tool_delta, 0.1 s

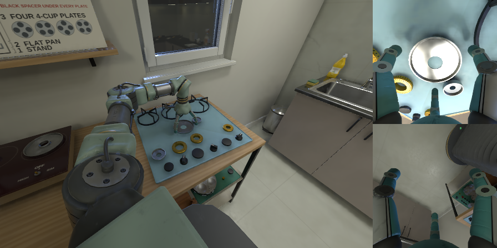R 451 256 -127, 0 100 0, -64 0 77, 142, tips 0 -82 147, 71 41 147, -71 41 147. L -21 520 621, 0 100 0, -50 0 87, 142, tips 0 79 147, 68 -39 146, -68 -39 147. Base. Head 50 40. Camera 559, 0 65 76, 100 0 0

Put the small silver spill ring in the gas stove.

R500500500 L499501518500500501491t500495500i495503500m504502500 B500500500
